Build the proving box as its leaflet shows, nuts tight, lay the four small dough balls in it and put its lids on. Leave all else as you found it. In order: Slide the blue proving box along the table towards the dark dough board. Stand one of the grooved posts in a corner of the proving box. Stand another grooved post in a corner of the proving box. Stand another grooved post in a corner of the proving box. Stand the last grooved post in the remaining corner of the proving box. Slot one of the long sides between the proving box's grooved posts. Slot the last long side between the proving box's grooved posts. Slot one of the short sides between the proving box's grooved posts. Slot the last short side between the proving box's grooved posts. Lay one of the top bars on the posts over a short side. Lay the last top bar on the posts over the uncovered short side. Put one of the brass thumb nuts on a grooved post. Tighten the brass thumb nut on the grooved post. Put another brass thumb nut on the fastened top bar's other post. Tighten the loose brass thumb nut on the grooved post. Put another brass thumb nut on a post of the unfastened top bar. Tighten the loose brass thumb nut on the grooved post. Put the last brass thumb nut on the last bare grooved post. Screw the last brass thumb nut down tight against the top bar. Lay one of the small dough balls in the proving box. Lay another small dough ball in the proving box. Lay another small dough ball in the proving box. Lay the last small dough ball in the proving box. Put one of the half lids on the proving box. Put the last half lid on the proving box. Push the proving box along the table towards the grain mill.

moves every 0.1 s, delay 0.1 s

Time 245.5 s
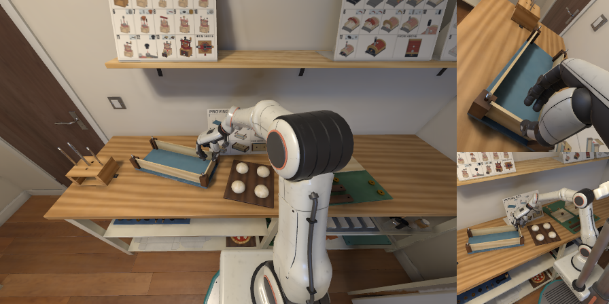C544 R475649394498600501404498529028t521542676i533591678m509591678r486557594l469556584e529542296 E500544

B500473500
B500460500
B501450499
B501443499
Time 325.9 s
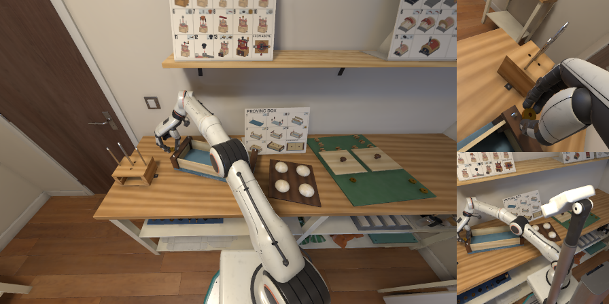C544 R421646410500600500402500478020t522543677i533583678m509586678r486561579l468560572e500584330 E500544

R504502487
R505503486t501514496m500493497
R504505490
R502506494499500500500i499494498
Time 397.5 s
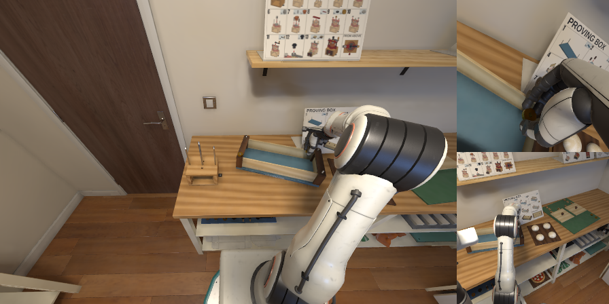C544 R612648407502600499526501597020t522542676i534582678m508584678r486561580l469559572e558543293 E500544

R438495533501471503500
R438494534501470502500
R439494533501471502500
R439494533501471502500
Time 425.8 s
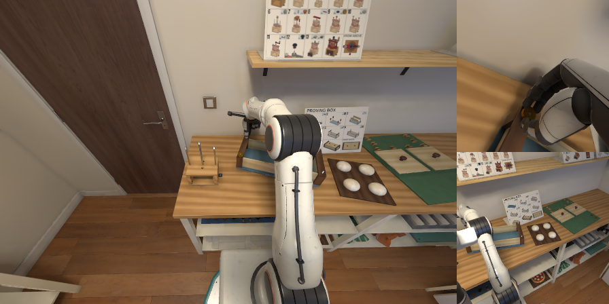C544 R532653448498600500530501595019t520546676i534585678m508587678r485560580l469560572e534555317 E500544

R500499500500538498500
R500499500499540498500
R501499500499540498500t504515495i498492497r500501499
R501499499499536499500
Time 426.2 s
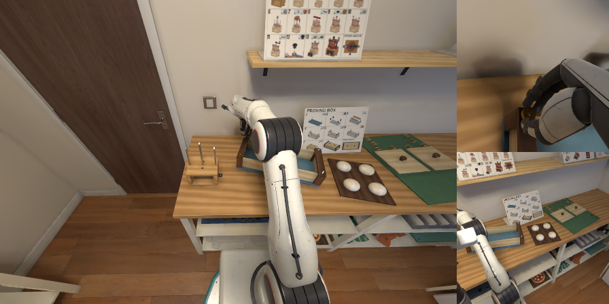C544 R532653448498600500575501566019t521546676i534585678m508587678r485560580l469560572e527562323 E500544

R501499499499532499500t503514496i498493498m500494498r500501500
R501499499499524499500t501506499i499497499m500497499
R501499499499514499500t499500500i501500500m500501500r500499500
R501498499500507499500t500499500i500501500m500501500
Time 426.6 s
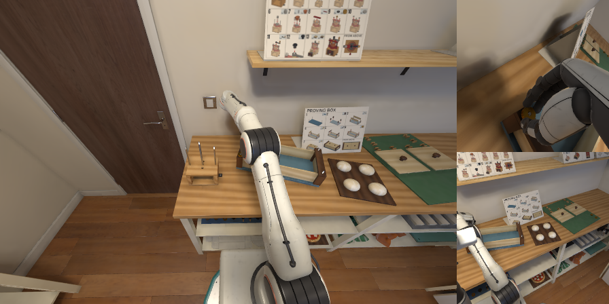C544 R532653448499600500597501525019t521546676i534586678m508587678r486561579l469560572e522576333 E500544

R501496499500502500500t500499500i500502500m500502500
R501495499499491500500t500498500i500502500m500502500
R501494498499479500500t500497500i500503500m500503500
R501495497500471500500i500503500r500500501l500500501
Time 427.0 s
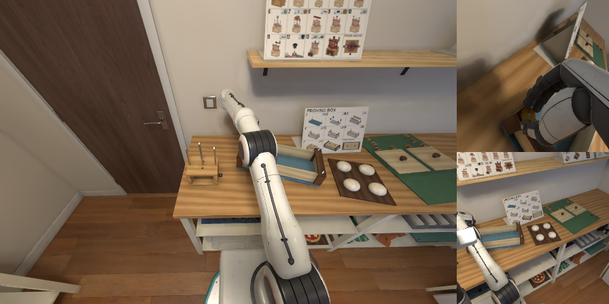C544 R532652448500600500597500524024t520544676i535588678m508590678r486560579l469560572e522578334 E500544

R501496498501465500500i499503500r500499502l500499502
R501498498501462501500t501499500r500498508l501497507
R501498498501461501500r500498506l502495507
R501498498501462501500r500499504l501498507
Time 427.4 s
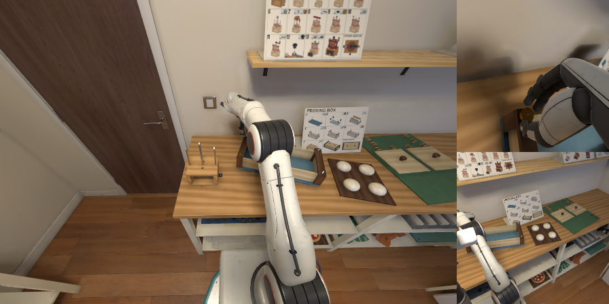C544 R532651448501600499579500561029t520541676i534591678m508592678r486559581l468559574e526562323 E500544

R501498498501465502500r500500503l500501504
R502498498501470502500r500500503l500501504
R502498499502473502500r500500503
R501499499501475502500r500500503
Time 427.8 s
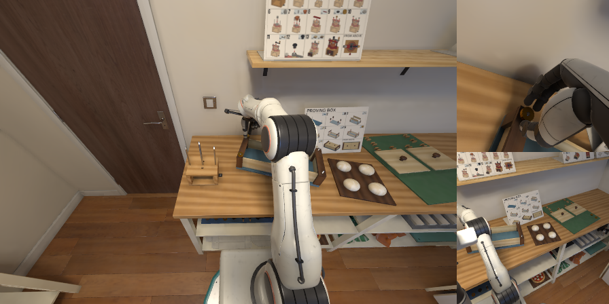C544 R532651448501600498531501595030t521541676i534592678m508592678r486558589l469556582e533555317 E500544

R502498499501477501500r500500503l501499501
R502498499501478501500r500500503
R502499499501479502500
R501499499500478502500
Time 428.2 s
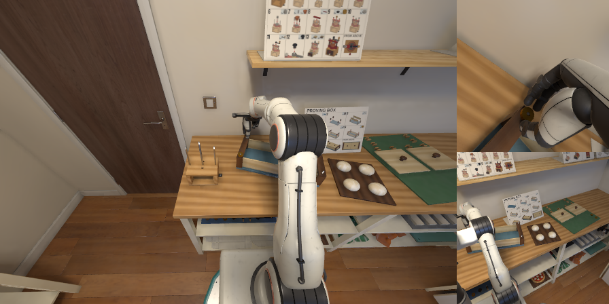C544 R532651448501600499495501600030t521541676i534592678m508592678r486557593l470555584e537554317 E500544

R501499499500476502500
R501499500500474502500
R502499500500473502500
R502499500500469502500
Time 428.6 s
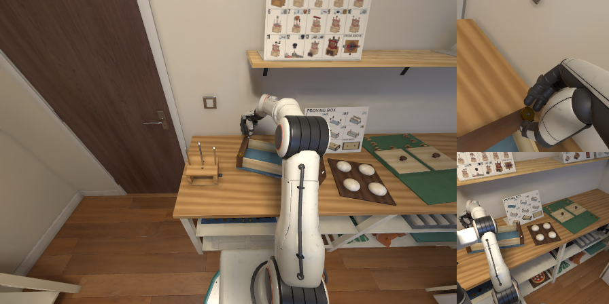C544 R532651448501600500461501592030t521541676i534592678m508592678r486557593l470555585e542558320 E500544

R501499499500466502500
R501501499500467502500
R501504499499471502500i500499500m500498500
R501505500499481501500t500504500i500495500m500494500
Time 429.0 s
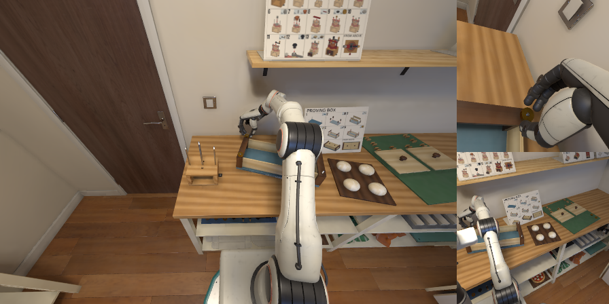C544 R532651448501600501422500563030t521541676i534592678m508592678r486557593l470555585e547569330 E500544

R500504500499490501500i500495500
R499501499499496501500i500495500m500494500
R500500498t500499501i500494500m500500499
Rt500503499i500498499m500498498
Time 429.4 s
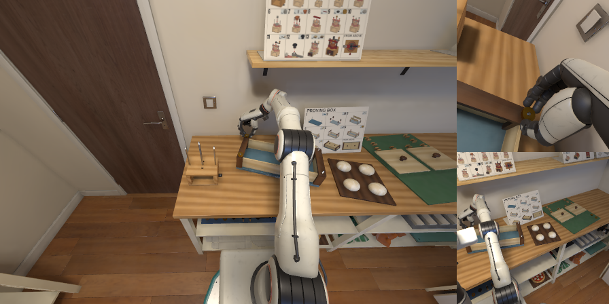C544 R532653449500600500412500547023t521543676i534588678m508587678r486557593l470555585e548578335 E500544

R500500498500500500500t501510497i499496498m500495497r500500497l500501497
Rt502517495i498494497m500491497r500500496l501501496
Ri498493498r500500496
Rt501510497i499495498m500494498r500500496l501501496
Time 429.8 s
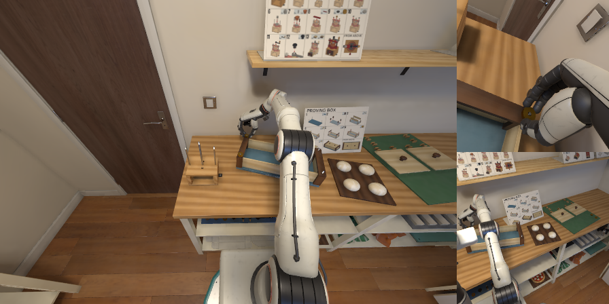C544 R532653448500600500412500547020t521545676i534586678m508586677r486558591l470556582e548578335 E500544

R500499498500509500500r500500496
R500499498500521500500r500501496l501501497
R500499498500529500500t501512497i499495499m500494498r500501496l500501497
R500499498501533500500t502514497i499494499m500492498r499501496l500501497
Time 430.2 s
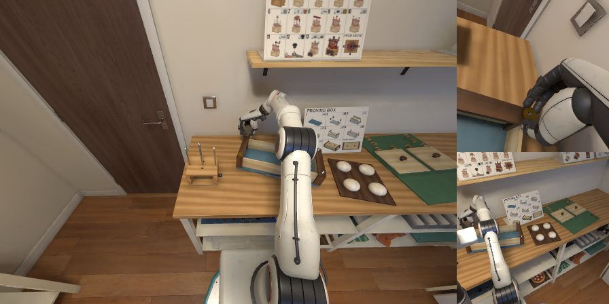C544 R532653448500600499419500559020t521545676i534585677m508586677r486558586l470557578e547572332 E500544

R500498498501535500500t503516496i499493498m500492497r499501496l500501497
R500499498501533499500r499501497l500501497
R500499498501529499500r500502498
R500499498501526499500m500491497r500502498
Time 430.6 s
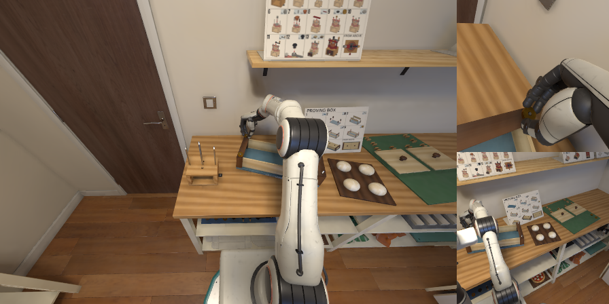C544 R532653448499600499457500590019t521546676i534585678m509587678r486559581l469559574e543560322 E500544

R500499499500523499500
R500499499500522498500
R500499499500521498500
R500499498500521499500
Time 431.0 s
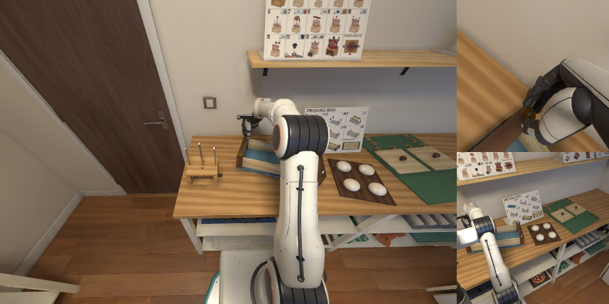C544 R532653448499600499492500600019t521546676i534586678m509587678r486560580l469559573e538555318 E500544

R500499498500522499500
R500499498500523499500
R500499499500526499500
R500499499500531498500
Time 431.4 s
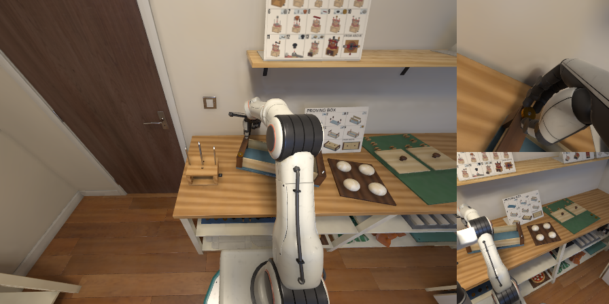C544 R532653448498600500524501597019t521546676i534586678m509587678r486560580l469559573e534554317 E500544

R500499499500535498500
R500498499500539499500
R500498499499541499500
R500498499499539499500
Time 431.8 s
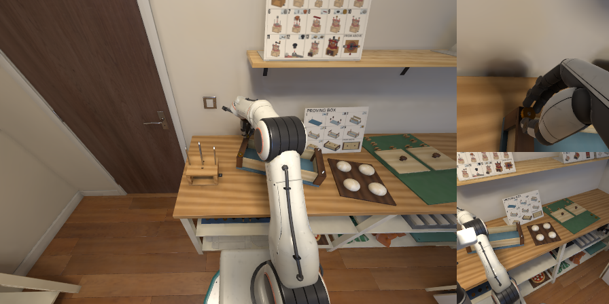C544 R532653448498600501569501572019t522546676i534586678m509586678r486560580l469559573e528559321 E500544

R500498499499535499500
R501498499499530499500t501510497i499495498m500494497
R501498499499519499500t500502500i500499500m500499500
R501498499499510499500t500499500i500501500m500501500
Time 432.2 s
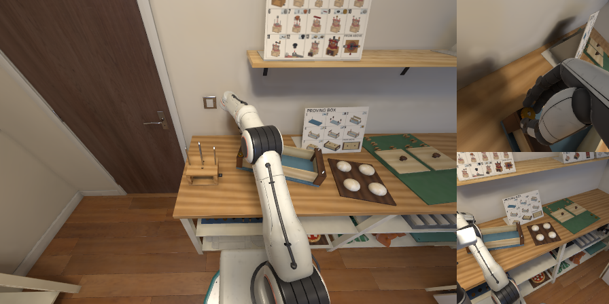C544 R532653448499600501596501528019t522546676i534586678m509586678r486560580l469559573e522574332 E500544

R501497499t500499500i500502500m500501500
R501496499499497500500t500499500i500502500m500502500
R501495498500485500500t500498500i500503500m500502500
R500495498500474500500m500503500
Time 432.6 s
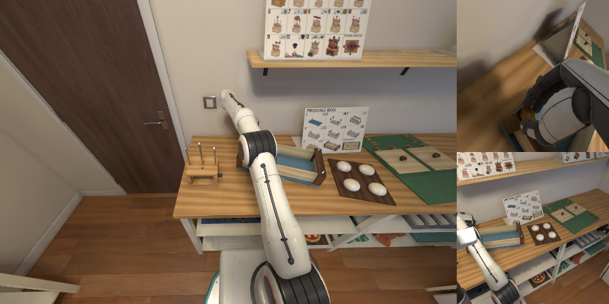C544 R532652448500600500598500521023t521544676i535588678m509589679r486560580l469559573e521579335 E500544

R500495498500467500500i500503500m500504500r500499502l500499502
R501497499501463501500t500499500i499502500m500502499r500496504l500498505
R501498498501462501500t500499500r500498508
R501498498501461501500r500499506l501498508
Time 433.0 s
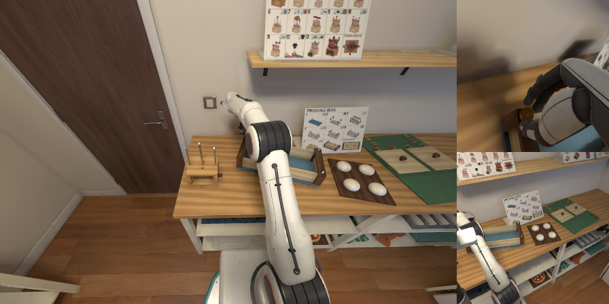C544 R532651448500600499578501562029t521542676i534592678m509592678r486559582l469558575e526563325 E500544

R500499498501463502500r500500504
R502498498502468502500r500500503l501499505
R502498498502472502500r500500503
R502498499501475502500r500500503l501500502
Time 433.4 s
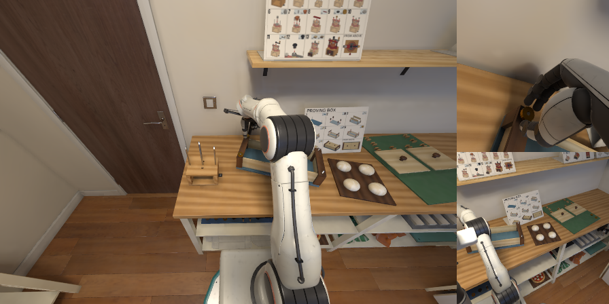C544 R532651448501600499534501594029t521541676i534592678m509592678r486557589l469556583e532555317 E500544

R502499499501477501500r500500503
R502499499501478501500r500500503
R501499499500478502500
R501498500500478502500
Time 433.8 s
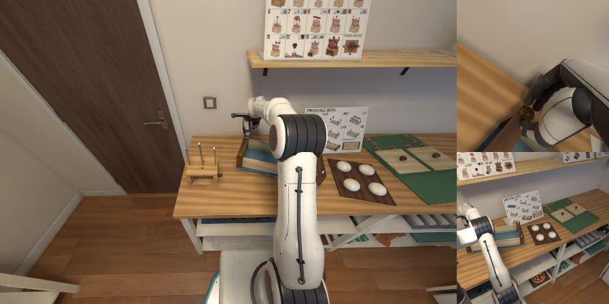C544 R532651448501600499499501600030t521541676i534592678m509592678r486557593l470556585e537554316 E500544

R502499500500478502500
R501499499501476502500
R501499499501474502500
R501498500500471502500
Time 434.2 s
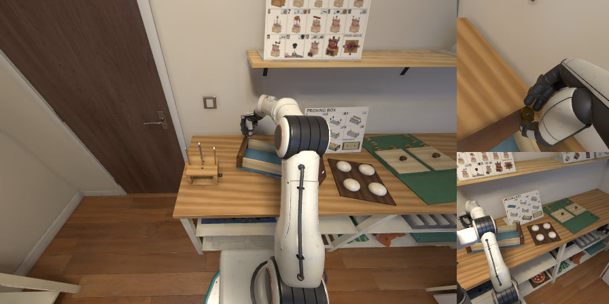C544 R532651448501600500465501594030t521541676i534592678m509592678r486557594l470556585e541557320 E500544

R501499500499468502500
R501501500499466502500
R501504499500469501500
R501505499500476501500t500503500i500496500m500497500
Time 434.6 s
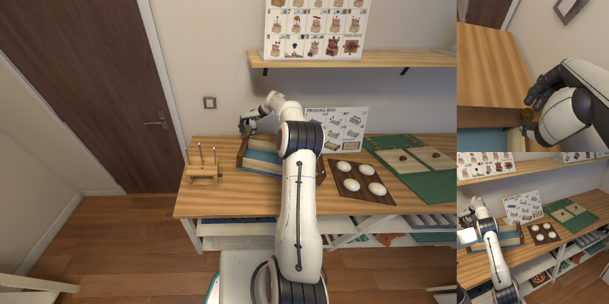C544 R532651448501600500426500568030t521541676i534592678m509592678r486557594l470556585e546567329 E500544

R500504499499485502500t500504500i500495500m500496500
R500502499499493501500t500504500i500495500m500496500
Rt500504500i500495500m500499500
Rt500499500i500495500m500501500
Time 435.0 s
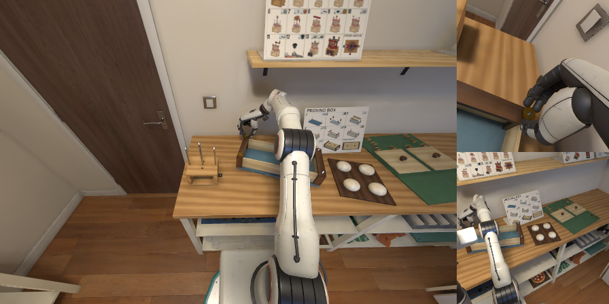C544 R532653448500600501412500547023t521544677i534588678m509589678r486557594l470556585e548577335 E500544

R500500499499500501500t500505499i499498499m500498499r500500499l500500499
Rt501511497i499496498m500494498r500500496l500500497
Rt501512496l501500496
Rt501511497m500496499r500500496l501501496
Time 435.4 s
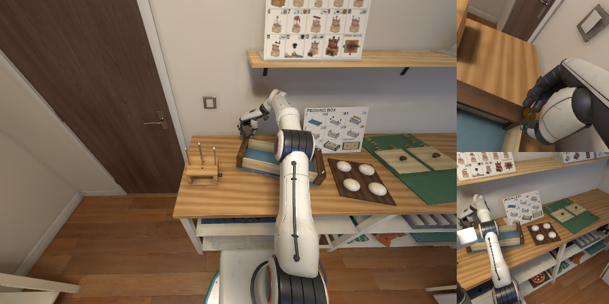C544 R532653448499600500412500547021t521545677i534586678m509588677r486557592l470556583e549579336 E500544

R500499499500504500500t501511497m500495498r500500496l501501496
R500499499500515500500r500500496
R499499499500525500500r500501496l500501497
R499499498501531499500t502512497i499495498r499501496l500501497
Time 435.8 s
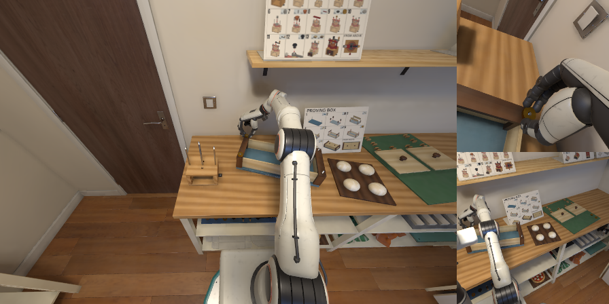C544 R532653448499600499417500555020t521545676i534585678m509588677r486557587l470557578e548575333 E500544

R499499499501534499500t502514496m499494498r499501496l500501497
R499499499501534499500t502516495i499494498m499493497r499501496l500501497
R499499499501530499500l500501497
R499499499501527499500r500502498l500501498
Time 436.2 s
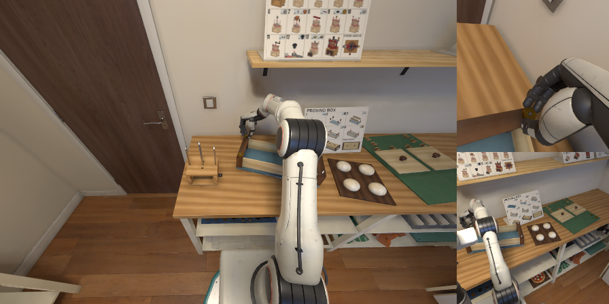C544 R532653448499600499452501588020t521546676i534585677m509588677r486558582l469558574e543561323 E500544

R499499499501525499500
R499498500501523499500
R499498500501522499500t503515496r499502499
R500499500500521498500
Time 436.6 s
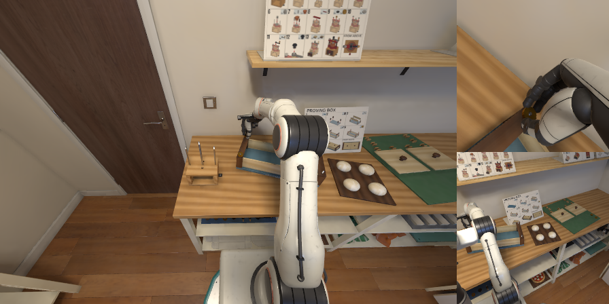C544 R532653448498600499489500599019t520546676i534585677m509588677r486560580l469559573e539556318 E500544

R500499499500521498500
R499499500500522499500
R500499500500525499500
R500498500500529498500
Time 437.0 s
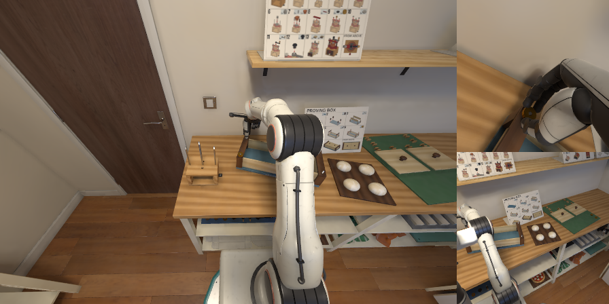C544 R532653448498600500521501598019t521546676i534585677m509588677r485561580l469559572e535555317 E500544

R500498500500533498500
R500498500500537498500
R500498500500540498500
R501498501500539498500
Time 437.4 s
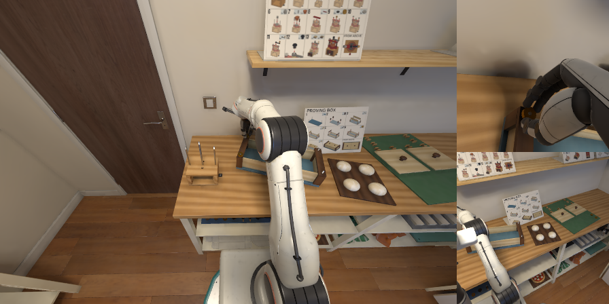C544 R532653448498600500564501577019t521546676i534585677m509588677r485561580l469559572e529559321 E500544

R501498500499536499500
R501498500499533499500i498494498m500493498
R501498500499525499500t501507498i499497499m500497499
R501498500499515499500t500499500i501500500m500501500
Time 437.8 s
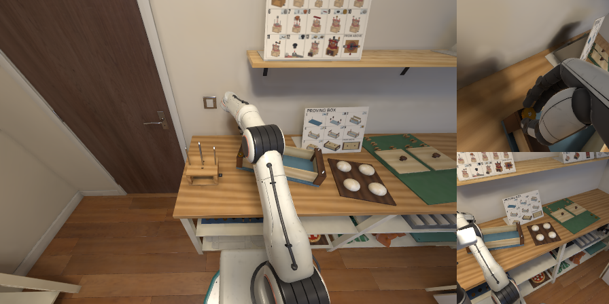C544 R532653449499600501592501538019t521546676i534585677m509588677r485561580l469559572e523573332 E500544

R501497499499507500500i501501500
R501496499t501499500i500502500m500501500
R502495499500493500500t501498500i499503500m500502500
R501495498500482499500
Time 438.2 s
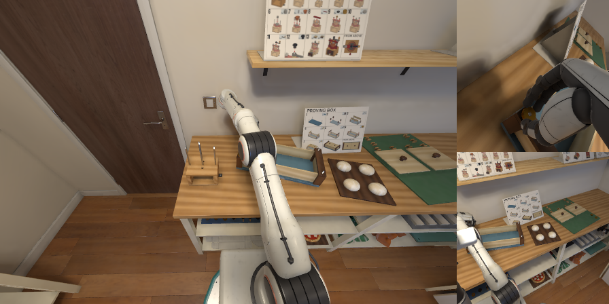C544 R532652449499600500598501519023t521545676i535587677m509590678r485561580l469559572e521580336 E500544

R501494496500474500500t500498500i500502500r500500501l500500501
R501496497500468500500i500502500m500499500r500500504l500500504
R501498498501464501500t500499500i500503500m501500500r500499506l501497507
R501499498501462501500t500499500r500497510l501498505
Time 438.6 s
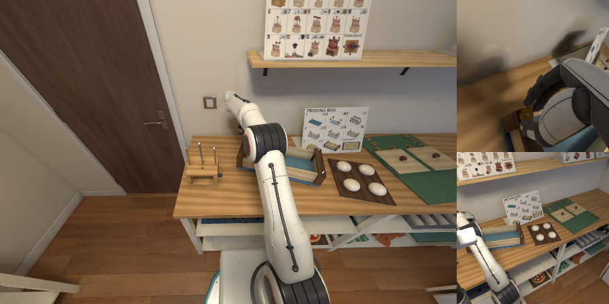C544 R532651449500600499585500552027t521542676i534590677m509592678r485561581l468559574e524567327 E500544

R502498497501462501500m500501500l502496505
R501498498501463501500r500500503l501498504
R501498499501468502500r500500503l501499504
R502498499501472502500
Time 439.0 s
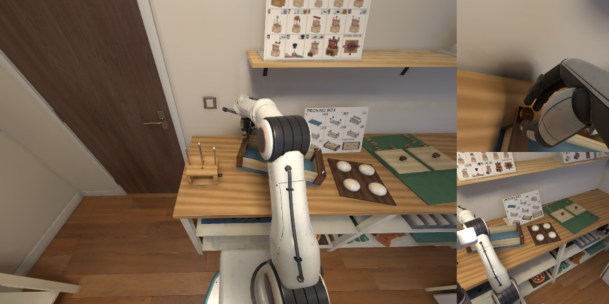C544 R532651448501600498550501587029t521542676i534592678m509592678r486558590l470555581e531556318 E500544

R502498498501475502500l501501502
R502498499501477502500r500499501
R502499499501478501500r500499501l500500501
R502499499501478501500
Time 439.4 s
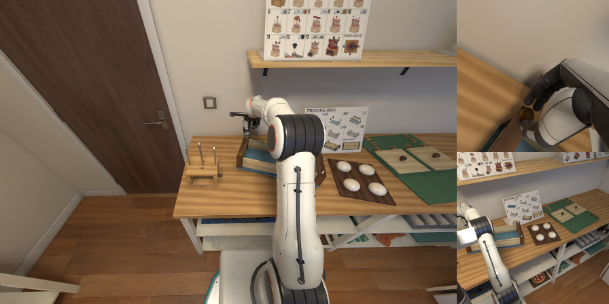C544 R532651448501600499506501600029t521542676i534592678m509592678r486558593l470556584e536554317 E500544

R501499499500477502500
R502498500500476502500
R501499500500475502500
R501499499501473502500
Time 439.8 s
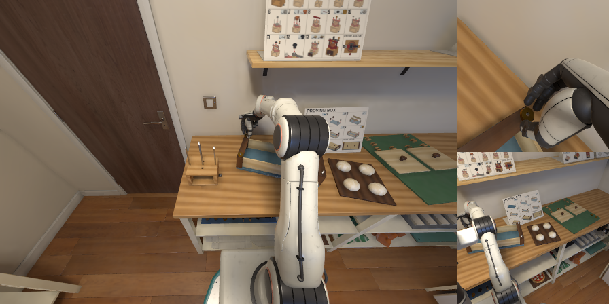C544 R532651448501600499473501596029t521542676i534592678m509592678r486557594l469555585e540556319 E500544

R501499499500471502500
R502499500500467502500
R501501500500467502500
R501504499499471501500
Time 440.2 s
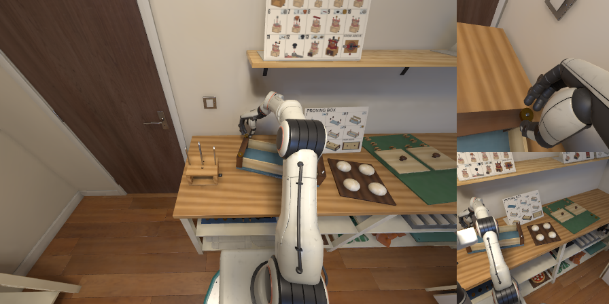C544 R532651449501600500433500575029t521542676i534592678m509592678r486557594l469555585e545565326 E500544

R501505499499478501500t500503500i500497500m500496500
R500504499499486501500
R500502499499493501500i500497500m500496500
Rt500503500i500496500m500495500
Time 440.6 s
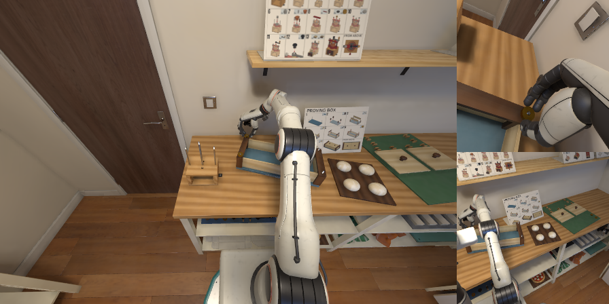C544 R533653449500600501412500548025t521544676i534590678m509589678r486557594l469555585e548577335 E500544

Rt500498500m500499500
Ri500499500m500501500
Rt501505499m500497499r500500499l501500499
Rt501513498i499496499m500494498r500500496l501501496
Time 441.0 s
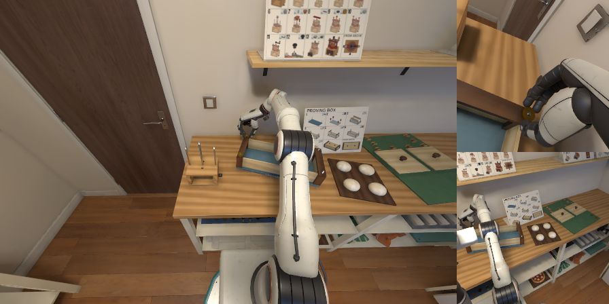C544 R532653449500600500412500547024t521542676i534587678m509588678r486557594l469555585e549579336 E500544

Rt502517496i498493498m500491497
R500499499500506500500r500500496l501501496
R500500499500518500500t501511497i499494498r500500496l501501496
R500499498500527500500t501512497r500501496
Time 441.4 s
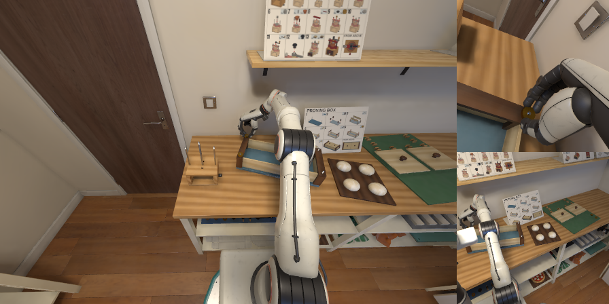C544 R532653449500600499415500553020t521546676i533587678m509587678r486557589l470556580e548578335 E500544

R500499498501532500500t501514496i499493498r500501496l500501497
R500499498501534500500t502516496i499492498m499491497r500501496l500501497
R500499498501533499500t502516495r500501496l500501497
R500500499501530499500r500501496l500501497
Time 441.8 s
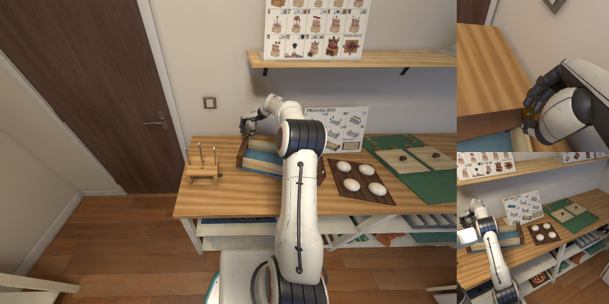C544 R533653449499600499449500586019t520546676i534586678m509586678r486558584l469558575e545563325 E500544

R500499499501527499500l500501497
R500499499501524498500r499502498l500501498
R500499499501522498500
R500499499501522499500
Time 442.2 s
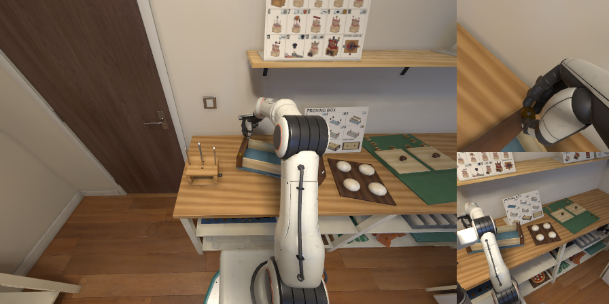C544 R532653448499600500486500599019t520546676i534586678m508586678r486560580l469559572e540556319 E500544

R500499499500521499500
R500499499500521499500
R500499499500522498500
R500499499500524498500
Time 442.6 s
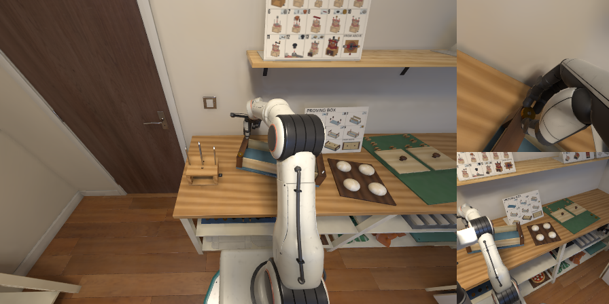C544 R532653448498600500518500598018t520546676i534586678m508586678r485560580l469559572e536554317 E500544

R500499499499529499500
R500499499499534499500
R500499499500538498500
R500499499500541498500
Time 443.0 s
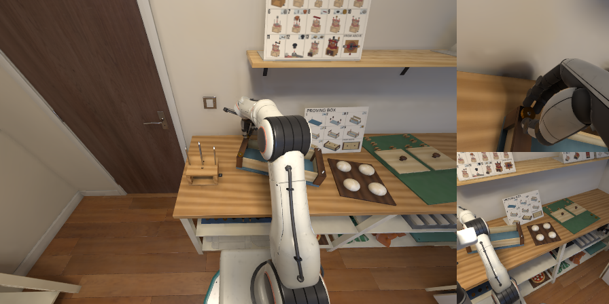C544 R532653448498600500559501581018t520547676i534586678m508586678r485560580l469559572e531557319 E500544

R501498499499540498500
R501498499499537498500
R501499499499533499500t503512497i498494498m500494497r500501499
R501499499499523499500t501505499i499498499m500498499
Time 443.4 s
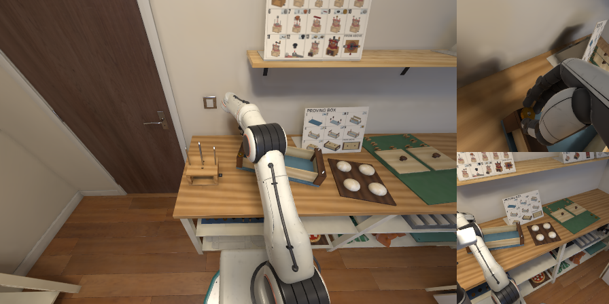C544 R532653448499600501593500536018t520546676i534586678m508586678r485560580l469559572e524569329 E500544

R501498499499512499500t500499500i500501500m500501500r500499500
R501497498499505500500t500499500m500501500r500499500
R501496499499501500500t500499500i500502500m500502500
R501495499499489500500t500498500i500502500m500502500
